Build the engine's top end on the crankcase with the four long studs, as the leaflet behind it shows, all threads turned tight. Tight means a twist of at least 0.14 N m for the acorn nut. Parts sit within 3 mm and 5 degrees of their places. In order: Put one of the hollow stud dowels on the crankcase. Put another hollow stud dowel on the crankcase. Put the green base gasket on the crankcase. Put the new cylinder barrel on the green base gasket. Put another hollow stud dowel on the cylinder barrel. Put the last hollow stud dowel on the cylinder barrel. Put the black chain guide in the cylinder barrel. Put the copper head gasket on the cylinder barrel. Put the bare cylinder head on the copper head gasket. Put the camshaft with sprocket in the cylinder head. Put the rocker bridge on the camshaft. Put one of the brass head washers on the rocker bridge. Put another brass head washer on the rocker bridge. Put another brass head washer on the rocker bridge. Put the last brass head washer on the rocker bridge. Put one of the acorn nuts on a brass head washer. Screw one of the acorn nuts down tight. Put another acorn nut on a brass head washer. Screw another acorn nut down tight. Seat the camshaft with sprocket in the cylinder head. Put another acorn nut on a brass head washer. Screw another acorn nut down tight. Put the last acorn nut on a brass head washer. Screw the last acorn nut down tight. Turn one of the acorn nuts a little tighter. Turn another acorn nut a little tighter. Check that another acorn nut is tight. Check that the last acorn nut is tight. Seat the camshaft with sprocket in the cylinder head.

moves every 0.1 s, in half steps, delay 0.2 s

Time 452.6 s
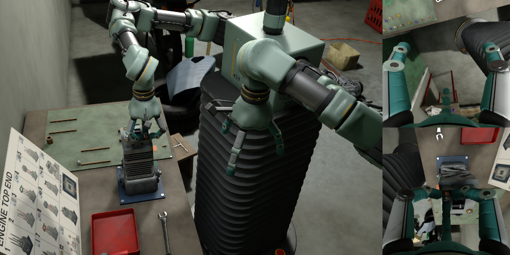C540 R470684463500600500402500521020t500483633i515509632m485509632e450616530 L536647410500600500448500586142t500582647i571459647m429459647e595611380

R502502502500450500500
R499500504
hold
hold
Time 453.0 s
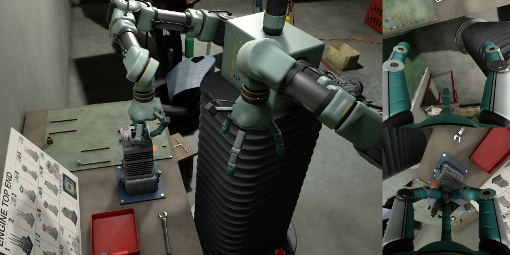C540 R470685463500600500404500471020t500483633i515509632m485509632e450615530 L536647410500600500449500586142t500582647i571459647m429459647e595611380

hold
R504498503500506500500t500504500i497498500m503498500
R504498503500514500500t500505500i496498500m504497500
R504498503500532500500t500505500i496498500
R502498502498554500500t500504500i496497500m504497500
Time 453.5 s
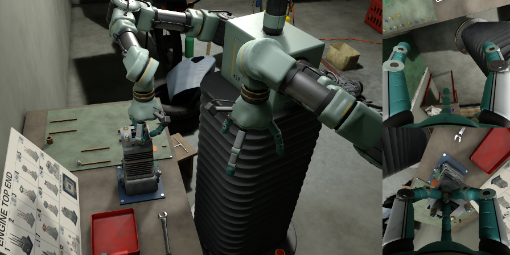C540 R470685463500600500404500472019t500483633i515509632m485509632e450615530 L536647410500600500449500586142t500582647i571459647m429459647e594611380

R502498502498586500500t500499500i500499500m501500500
R500498502500614500500t500502498i496498497m504498497
R501498504500630500500t500504496i493497494m507496494
R502498502500636500500t500506496i492496494m508495494
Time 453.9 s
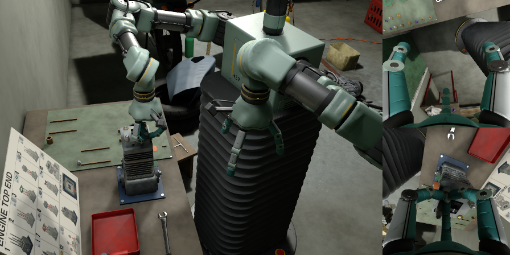C540 R471685463500600500400500503011t500487633i512507633m488507633e450616530 L536647410500600500449500586142t500582647i571459647m429459647e595611380

R502496502500636500500t500506496i492496494
R501496504500636500500t500506496i491495494m508495494
R501496504500636502500
R501496504500638502500e494530499
